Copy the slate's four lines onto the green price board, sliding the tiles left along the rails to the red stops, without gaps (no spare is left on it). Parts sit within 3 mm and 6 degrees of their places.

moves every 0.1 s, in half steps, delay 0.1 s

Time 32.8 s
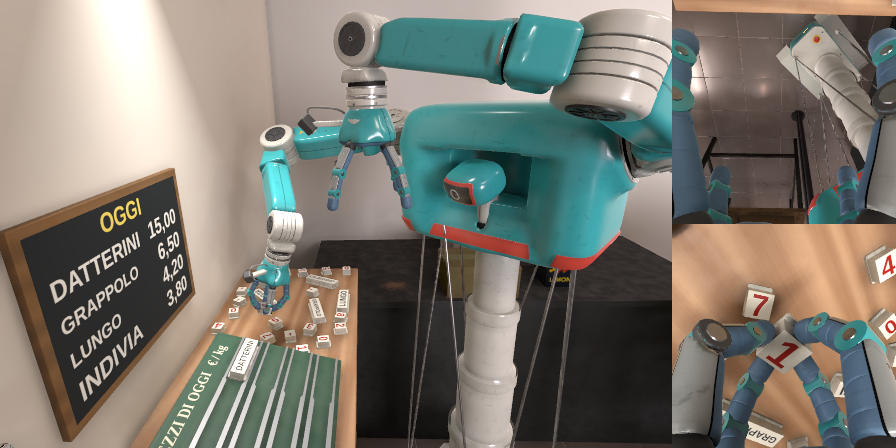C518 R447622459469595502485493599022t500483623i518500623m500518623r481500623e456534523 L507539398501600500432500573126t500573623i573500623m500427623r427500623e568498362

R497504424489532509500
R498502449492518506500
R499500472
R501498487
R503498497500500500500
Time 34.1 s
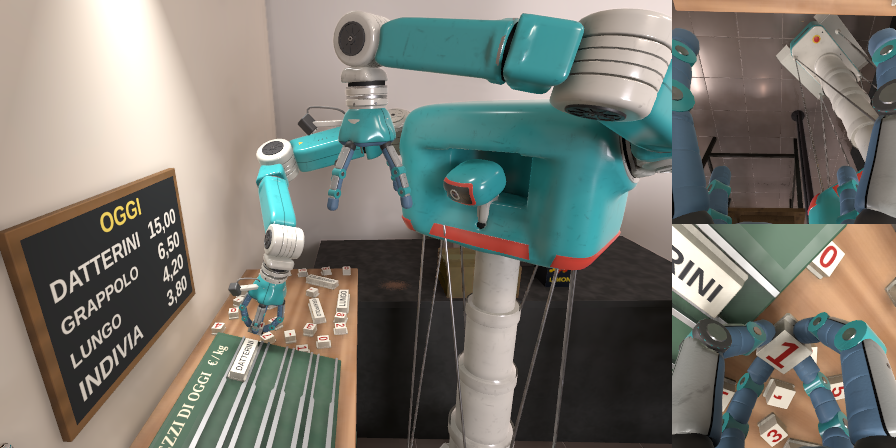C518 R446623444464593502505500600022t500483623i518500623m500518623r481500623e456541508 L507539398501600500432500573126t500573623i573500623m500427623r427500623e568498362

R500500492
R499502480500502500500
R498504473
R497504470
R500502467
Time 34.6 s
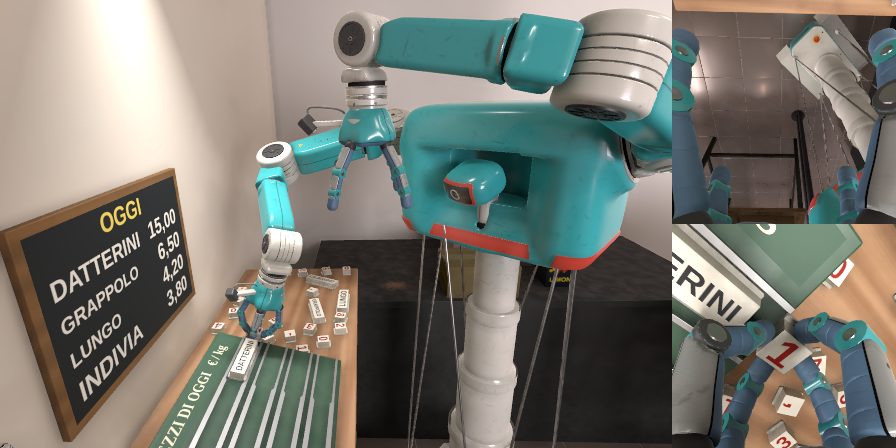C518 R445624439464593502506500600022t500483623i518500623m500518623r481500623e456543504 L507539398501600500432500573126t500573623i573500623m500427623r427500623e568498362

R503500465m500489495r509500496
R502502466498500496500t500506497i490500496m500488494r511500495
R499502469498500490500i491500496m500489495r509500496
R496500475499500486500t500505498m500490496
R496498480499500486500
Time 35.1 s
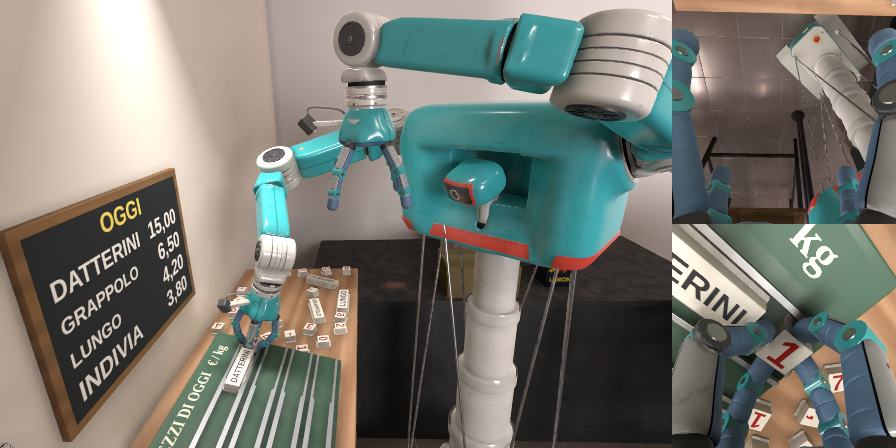C518 R445625430469595502506500600022t500483622i518500623m500518623r482500622e458545496 L507539398501600500432500573126t500573623i573500623m500427623r427500623e568498362

R498498490t500506497i489500495m500488495r510500496
Ri491500496m500489495r509500496
hold
Ri490500496m500488495r510500496
Rt500504499i494500498m500492497r506500498
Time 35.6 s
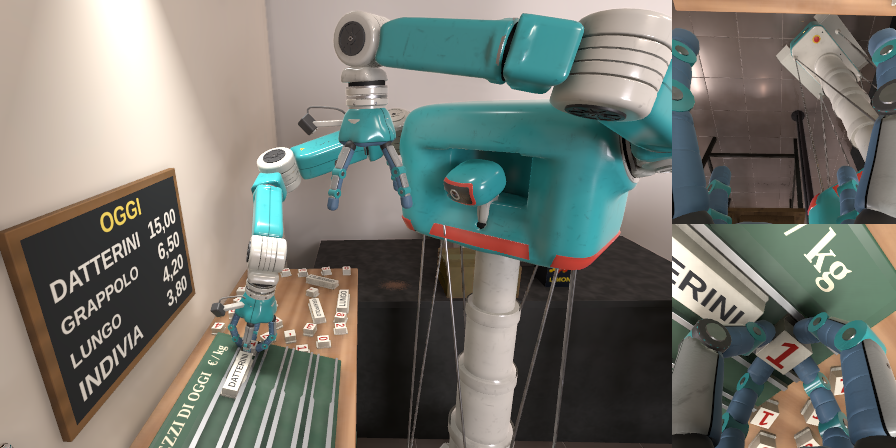C518 R445625428473596502506500600022t500483622i518500623m500518623r482500623e458545494 L507539399501600500432500573126t500573623i573500623m500427623r427500623e568498362

R500498503t500501499i498500499m500497499r502500499
R500498506t500499500i501500500m500501500r499500500
R500498508t500498500i502500500m500502500r498500500
Rt500497500i503500500m500503500r497500500
R503494506t500496500i504500500m500504500r496500500
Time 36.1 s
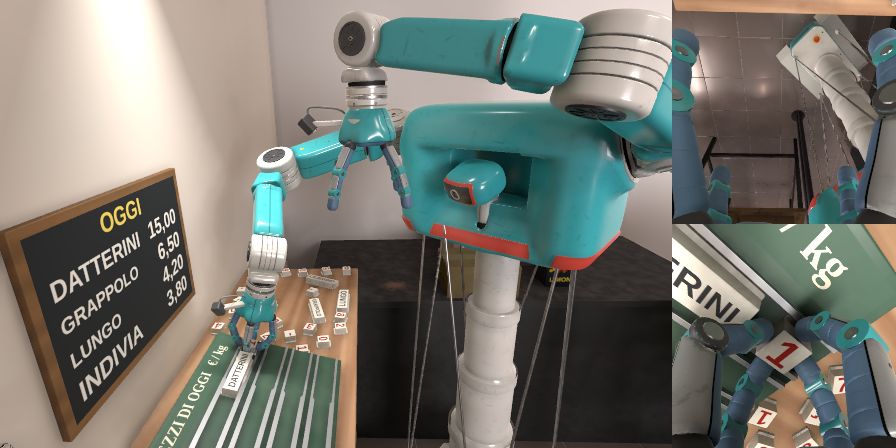C518 R445625429473596502506500600025t500481623i520500623m500520623r480500623e458545495 L507539398501600500432500573126t500573623i573500623m500427623r427500623e568498362

R504490504t500488500i512500500m500513500r488500500
R506482505t500488500i512500500
R506476514499500499500
R511474538498506496500
R514478565497516494500r498500500
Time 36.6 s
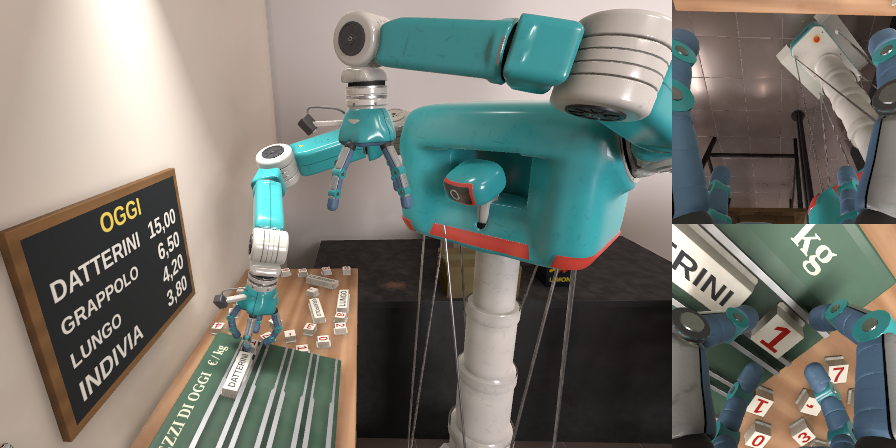C518 R446621432474597501507501600050t500468623i532500623m500532623r469500623e457543498 L507539398501600500432500573126t500573623i573500623m500427623r427500623e568498362

R513492586493530490500
R511508594490542485500
R508518597491550483500e503492588
R505524595492552482500e509494582
R505532592492552482500e513496575
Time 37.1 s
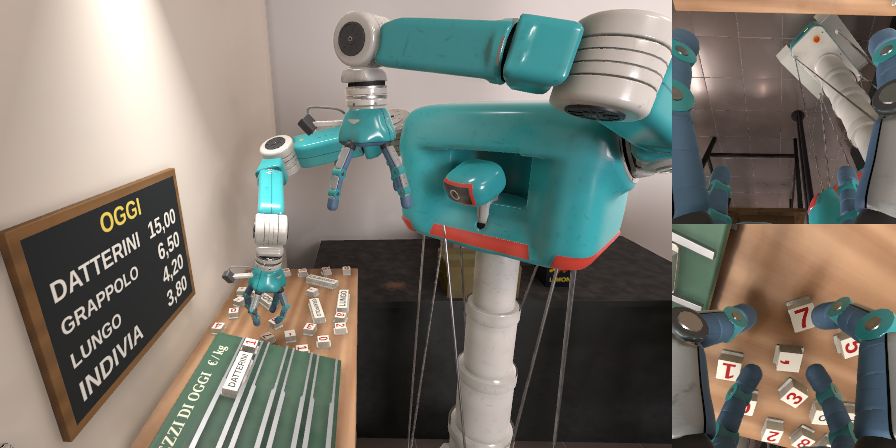C518 R449623456486599501541505591052t500467623i533500623m500533623r467500623e456540519 L507539399501600500432500573126t500573623i573500623m500427623r427500623e568499362

R503536588494550483500
R503536573497542486500
R502534557500532489500
R501526534500518494500
R502518518
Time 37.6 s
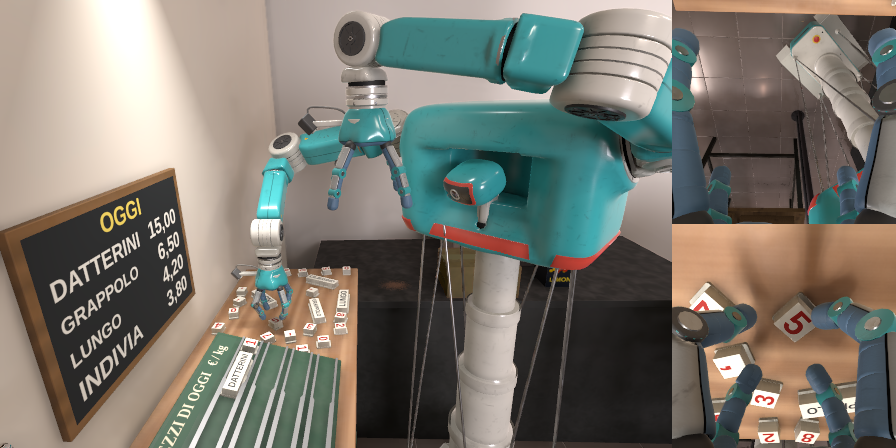C518 R450633475499600500573500568052t500467623i533500623m500533623r467500623e460540535 L507539399501600500432500573126t500573623i573500623m500427623r427500623e568498362

R502508507
R500502503501500499500
R500498500
hold
hold
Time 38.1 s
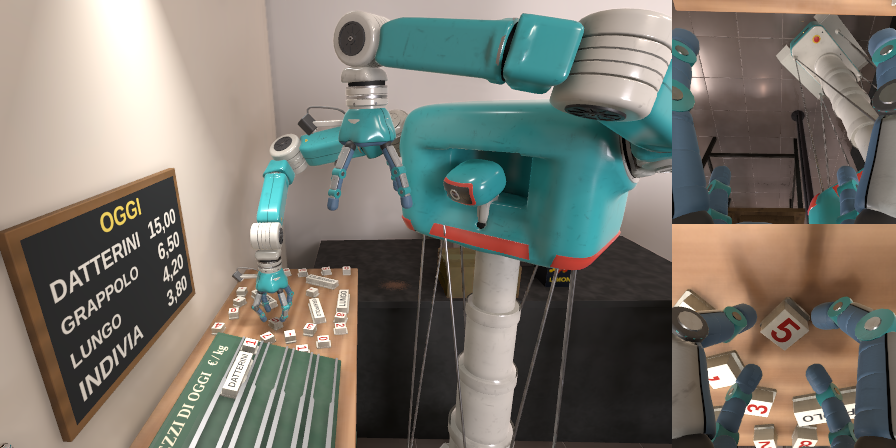C518 R450635476500600500574500567052t500467623i533500623m500533623r467500623e460541536 L507539398501600500432500573126t500573623i573500623m500427623r427500623e568498362

hold
R503496500
R501496499
hold
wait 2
R500512503t500507500i492500500m500491500r508500500
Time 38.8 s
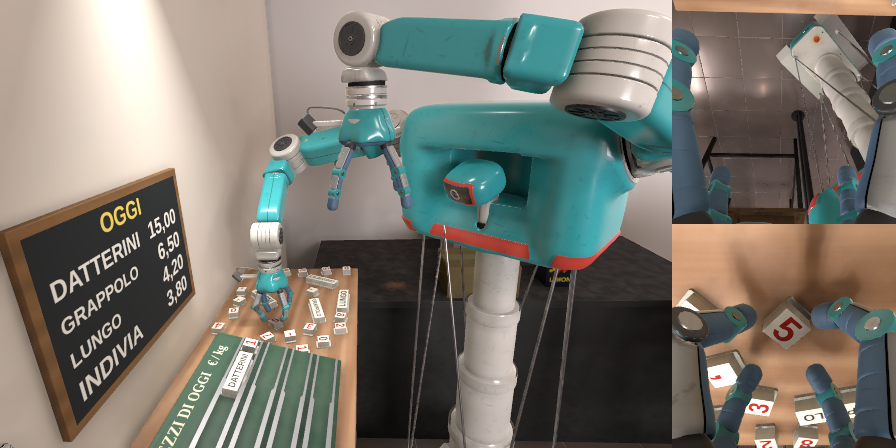C518 R450635476500600500574500567052t500467623i533500623m500533623r467500623e460541536 L507539398501600500432500573126t500573623i573500623m500427623r427500623e568498362

R500526506499498501500t500511500i488500500m500488500r512500500
R500530506t500511500i488500500m500488500
R500524503t500511500i488500500m500487500r512500500
R501514501i493500500m500496500r507500500
Rt500504499i494500498m500493498r507500498
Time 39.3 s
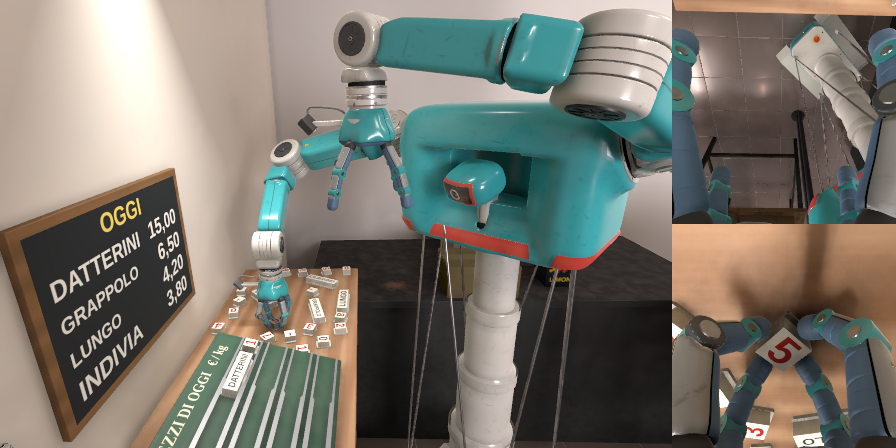C518 R449641477500600500573500568026t500480623i520500623m500519624r480500623e461545535 L507539398501600500432500573126t500573623i573500623m500427623r427500623e568498362

R501498501t500506497i489500495m500489494r511500495
Rt500508496i486500493m500485493r513500493
Ri487500494m500487494
hold
Rr512500495
hold
R501496501
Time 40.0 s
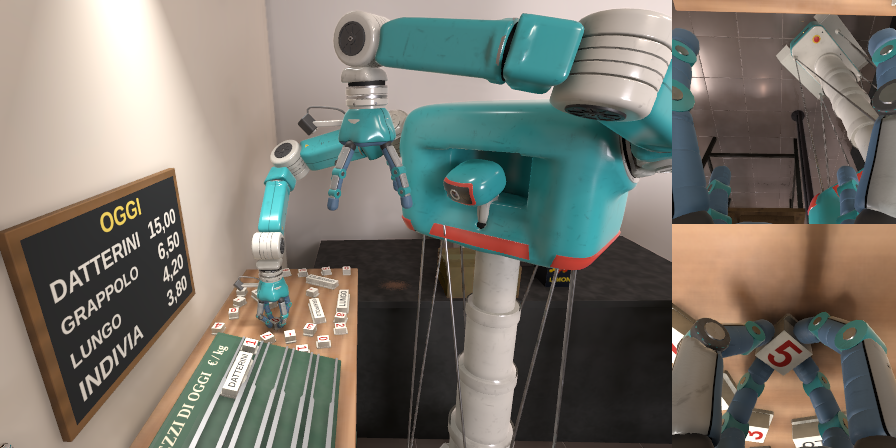C518 R449642477500600500573500568022t500482622i518500623m500517623r482500623e461545534 L507539398501600500432500573126t500573623i573500623m500427623r427500623e568498362

R501486499
R501472496500498500500
R499452483500496503500
R497436468500488506500
R495432444503468514500
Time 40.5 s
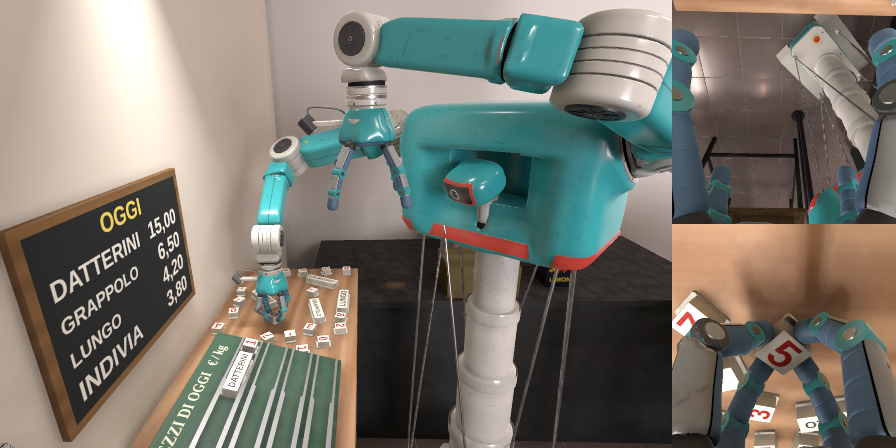C518 R449634474498600500572501570022t500482622i518500623m500517623r482500623e460542535 L507539399501600500432500573126t500573623i573500623m500427623r427500623e568498362

R496440425507448525500
R498458414510434531500
R497470410515430533500e485504413
R496484419518438530500e490504411
R496494431515450525500
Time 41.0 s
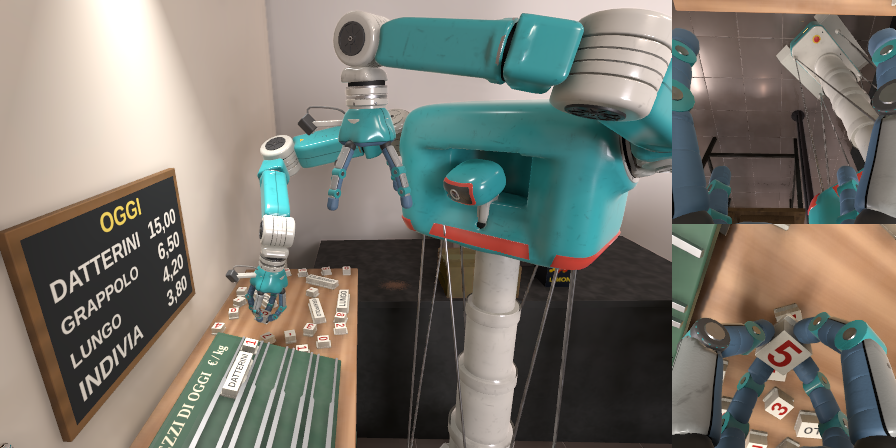C518 R447622453473596502524505597022t500482622i518500623m500517623r482500623e456540520 L507539398501600500432500573126t500573623i573500623m500427623r427500623e568498362

R498500455509470514500
R499502475503488506500
R500500492
R501498499
Rm500489495
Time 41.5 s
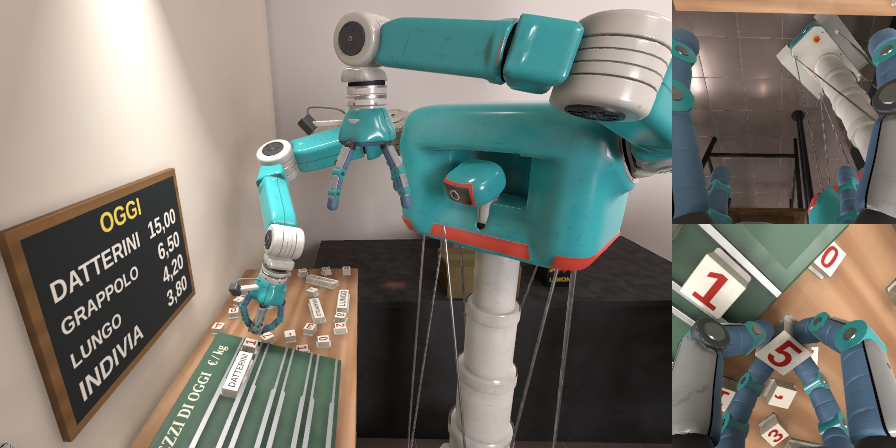C518 R446623443464593502505500600022t500482622i518500623m500517623r482500623e456542507 L507539398501600500432500573126t500573623i573500623m500427623r427500623e568499362

hold
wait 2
R500500492
R498504482
R498506473
R497506470
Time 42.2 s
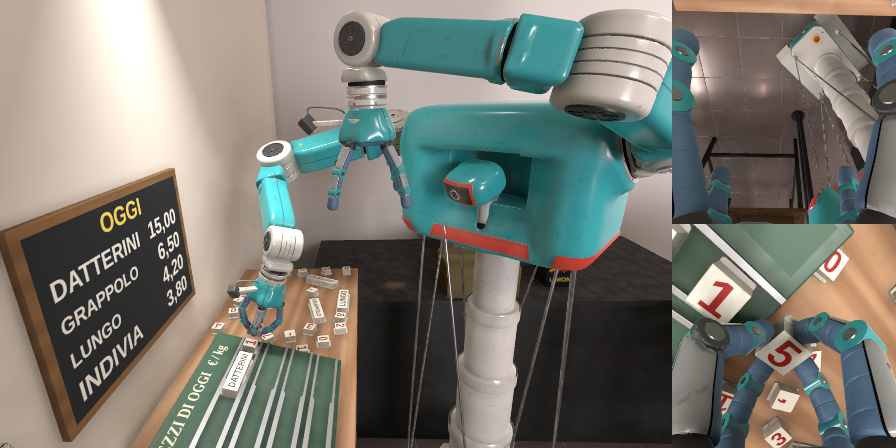C518 R446623442464593502506500600022t500482622i518500623m500517623r482500623e456543506 L507539399501600500432500573126t500573623i573500623m500427623r427500623e568499362

R500502467
R502500466
R500500465498500496500
R499500469500500492500
R498500476501500487500
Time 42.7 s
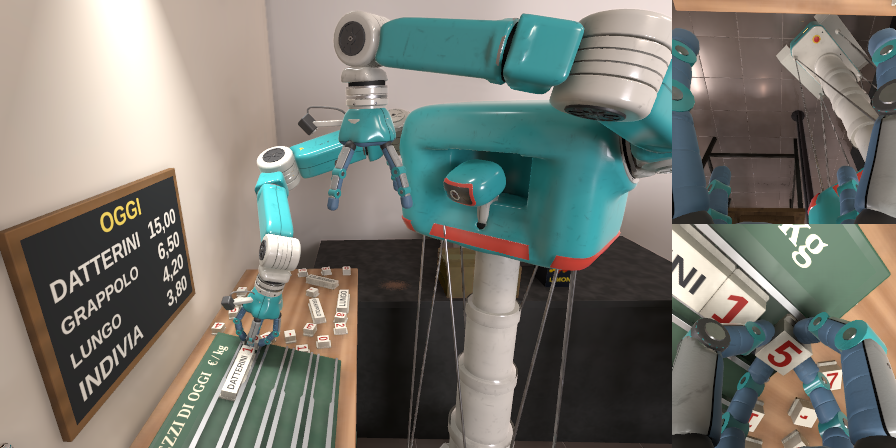C518 R445625432465594501506501600022t500482622i518500623m500517623r482500623e458545498 L507539398501600500432500573126t500573623i573500623m500427623r427500623e568499362

R496500480499500486500
R497498489498500490500
R500498497
hold
hold
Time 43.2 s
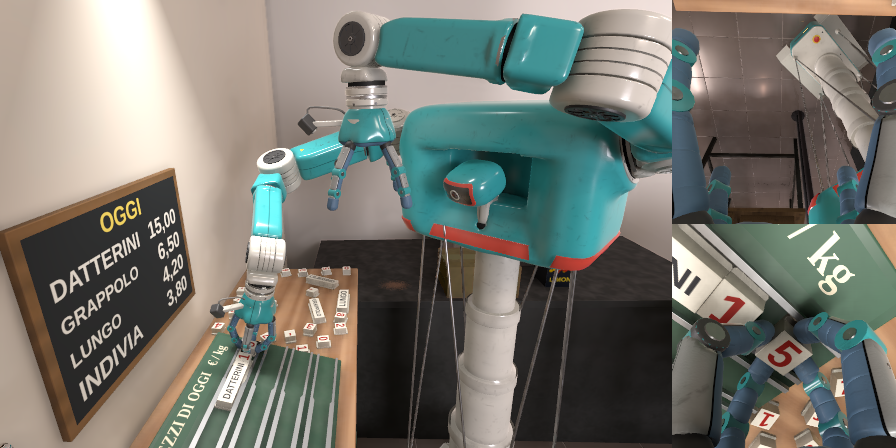C518 R445625428474597501506500600022t500482622i518500623m500517623r482500623e458546494 L507539398501600500432500573126t500573623i573500623m500427623r427500623e568499362

R500498506t500504498i494500497m500494498r506500497
R502498507t500501500i499500500m500499500r501500500
R502498507t500498500i502500500m500501500r499500500
R502498507t500497500i503500500m500503500r497500500
R502496507t500496500i504500500m500504500r496500500
R503490506t500492500i509500500m500509500r490500500
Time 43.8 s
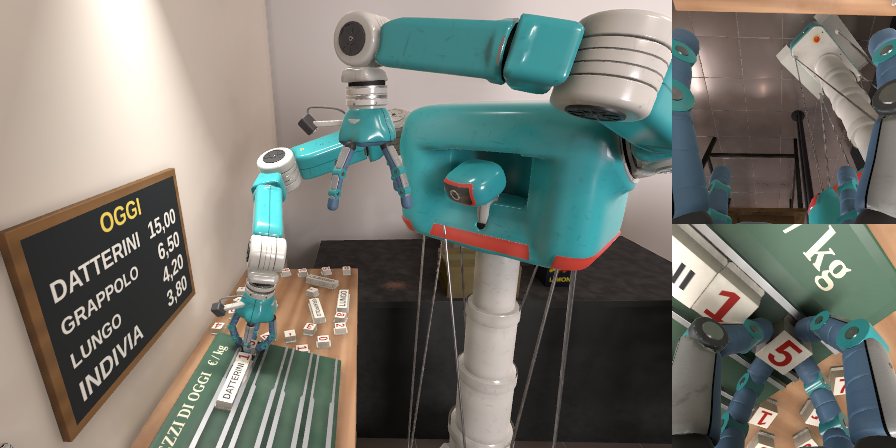C518 R445625429474596501506500600025t500480623i520500623m500519623r481500623e458545495 L507539398501600500432500573126t500573623i573500623m500427623r427500623e568499362

R506482505t500488500i514500500m500514500r485500500
R512476511i511500500r488500500
R525478532500496497500t500493500m500508500
R536484552501492493500
R542502572502486486500
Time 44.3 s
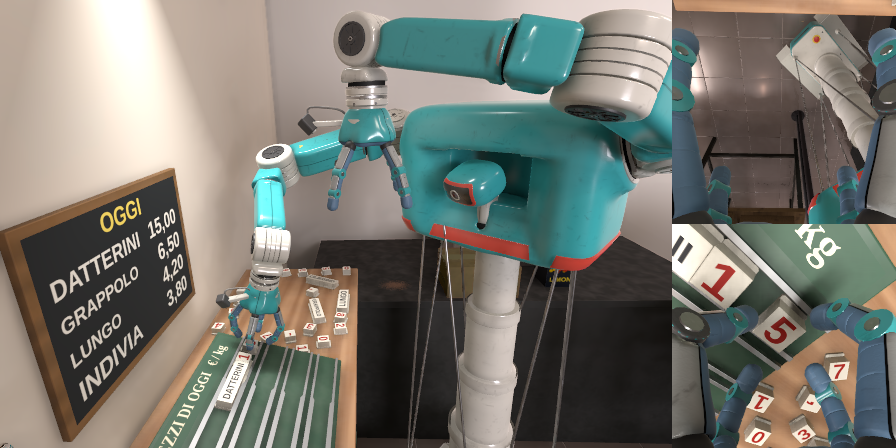C518 R448621433474597501504500600051t500468623i533500623m500532623r467500623e457543500 L507539398501600501432500573126t500573623i573500623m500427623r427500623e568499362

R544518579502480480500
R543530581503478476500
R537538575503478476500
R529542563501480479500
R524538547501484484500
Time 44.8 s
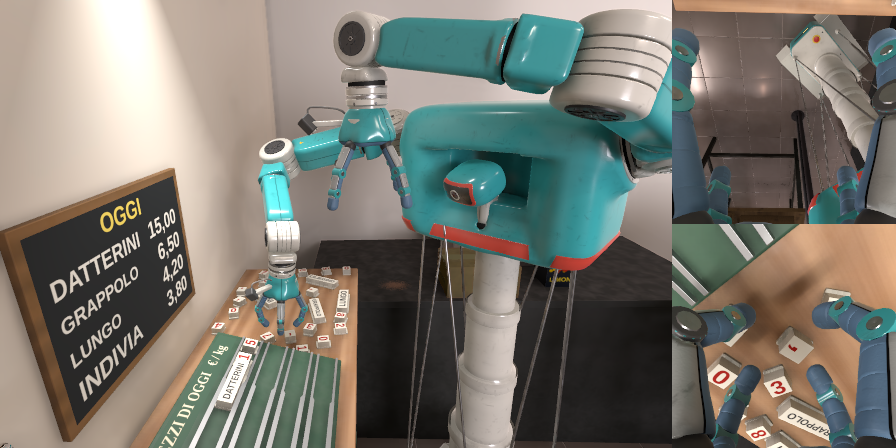C518 R459627453492600500487498599054t500466623i533500623m500534623r466500623e456542517 L507539398501600500432500573126t500573623i573500623m500427623r427500623e568499362

R517528529500490492500
R508518515
R503508506
R501502501
hold
